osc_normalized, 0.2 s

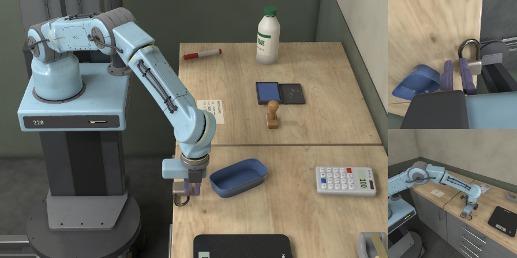R 577 424 34, 0 -1 -100, 0 -100 1, 13. Camera 1714 416 1051, -81 0 -59, 1 100 -1

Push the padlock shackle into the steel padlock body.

[0.001, 0.019, -0.046, 0.000, 0.000, 0.000, 0.64]
